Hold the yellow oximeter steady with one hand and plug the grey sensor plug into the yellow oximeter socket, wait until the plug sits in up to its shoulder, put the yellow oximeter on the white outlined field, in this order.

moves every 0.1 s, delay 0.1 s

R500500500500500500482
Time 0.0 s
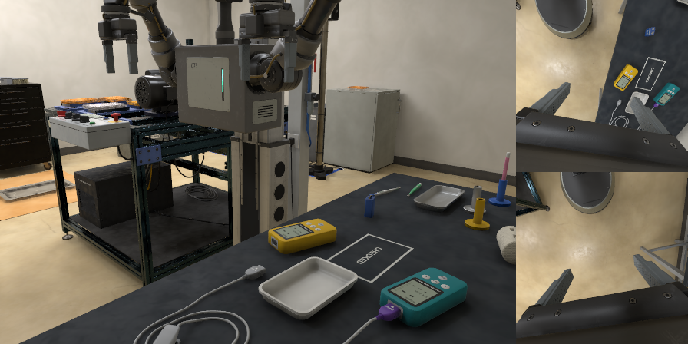C516 R408514514500600500572500431110e399439583 L501515457500600500572500431110e551444496

R501501499501501499500 L500500500500505500500
R503504498501504498500 L500500500500512500500e498495505
R505508496503507497500 L500500500500523500500
R507511494504510496500e501508489 L500499501500533500500
R509514492505513495500e501512485 L499499501500543500500
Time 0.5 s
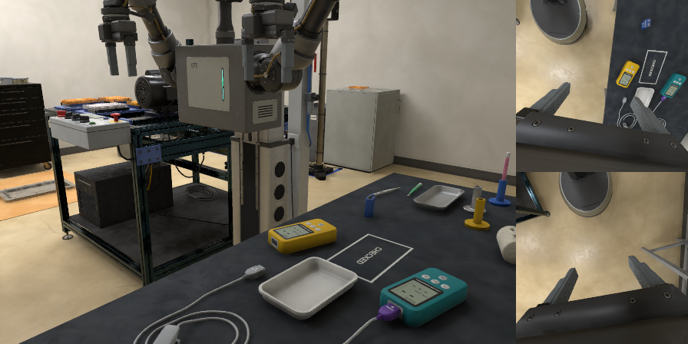C516 R410515513503600503568500427092e399440581 L501516457500600500557500418110e551443497

R512517490505515493500 L500500500500550500500
R513519487505517491500 L500500500500554500500
R513521487506518490500 L500500500500555500500
R513521487505519490500 L499500500500555500500
R514521487504519490500 L500500500500555500500e499498503
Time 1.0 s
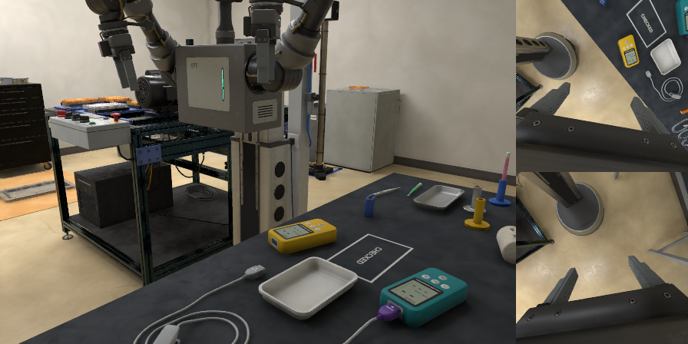C516 R415524508517598509546500411092e397449572 L501516457500600501477500403110e550440500

R515519486503519490500 L500499500500555500500
R515520486503519489500 L500499501500556500500e503504496
R514519485503519489500 L500500500499551500500
R513520484502519489500 L500501500500545500482
R514519484501519489500 L501503498500536500500
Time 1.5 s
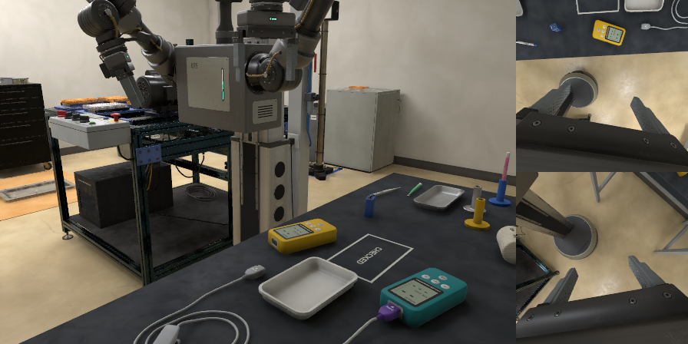C516 R422534501536593506516500401092e387462565 L501516457500600500410500456110e550441500

R514519484500519489500 L502506495500528500500
R513519484499519489500 L504512489500523500500
R513520484499518489500 L506519483500522500500e501510485
R514520483498518489500 L509527477500522500500e505520476
R514519482497519489500 L511533473500522500500e506524472
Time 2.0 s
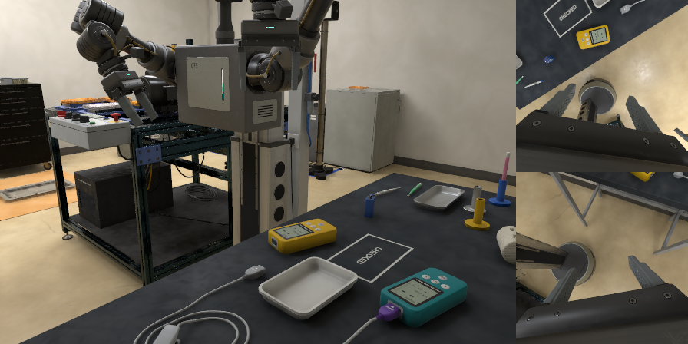C516 R429543493552585493486500401092e374478561 L503521452500600501400500500092e549442498

R513518482496519489500 L511538470499521500500
R512518483496519489500 L512543469499522500500
R512519484496519490500 L511546470499522500500
R512519483495519490500 L511548470500522500500
R512519482494518490500 L511549472500521500500
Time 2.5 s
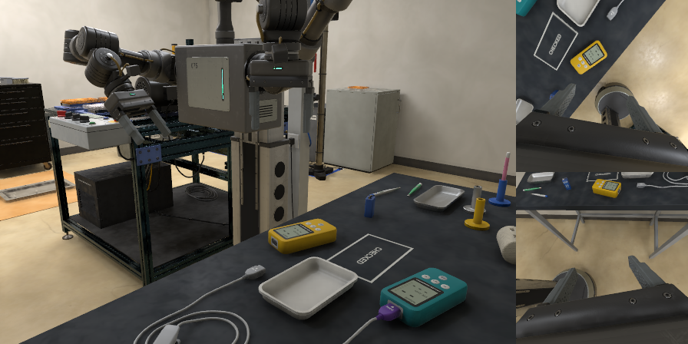C516 R435552485560574470455500410092e364497562 L508541438500600501407500536092e550453485

R511519482494518491500 L510549475499521500500
R510518483493519491500 L508548480499521500500
R510518483492519492500 L506547484499522500500
R509518483492519492500 L504542488499522500500
R510519482492519493500 L502538491499522501500
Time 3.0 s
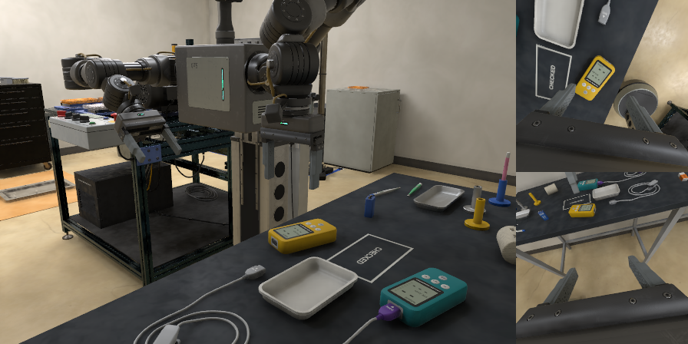C516 R440561476557561445430500428092e360515562 L513564427500600501425500566092e547464474

R510518483492518493500 L502531495499520501500
R509517485491517494500 L501525498500518500500
R506513488492514495500 L501517499499515500500
R504510492494510497500 L499512500500512500500
R503507494496507498500 L500506500500508500500
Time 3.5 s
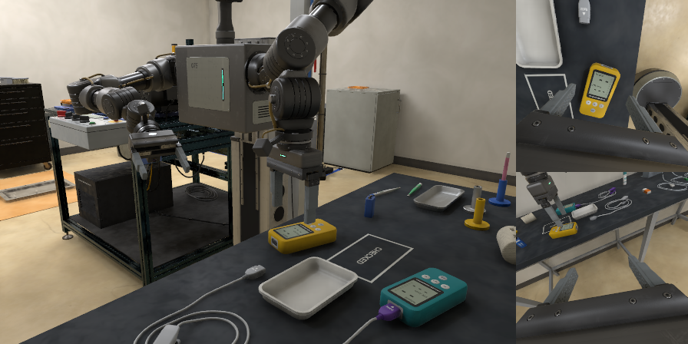C516 R444569469544547424414500450092e363532562 L513577425500600500448500586092e544471468

R503505496497505499500 L500503500
R502503497498504499500
hold
hold
hold
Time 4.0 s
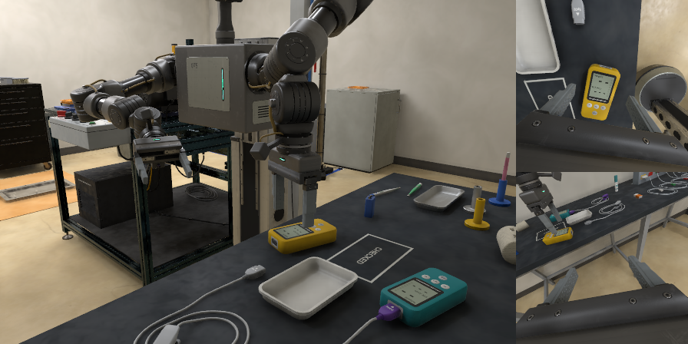C516 R445571467540544419410500456092e366538562 L513578425500600500453500588092e544471468

L500507500500500500496
L501515500
L501523500
L501526500
L501523499
L501517500
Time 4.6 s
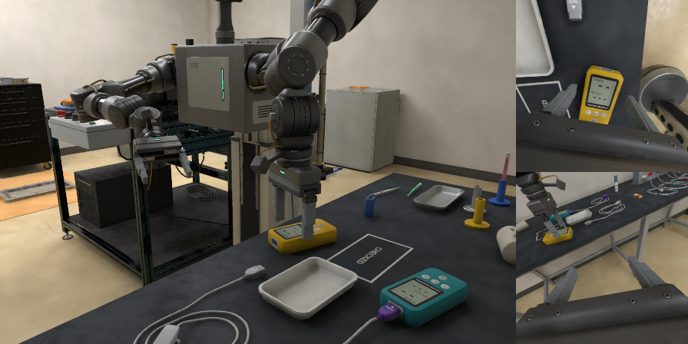C516 R445571467540544419410500456092e366538562 L514585425500600500453500588088e543476465

L500509500
hold
L500501500
hold
hold
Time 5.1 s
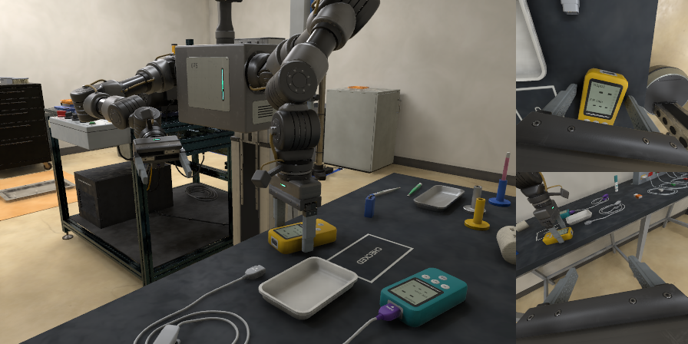C516 R445571467540544419410500456092e366538562 L514590425500600500453500588088e542479464

hold
L500499501500500500460
L500499501500500500460
L500500500500500500460
L500500500500500500460
L500500500500500500460
L500500500500500500490
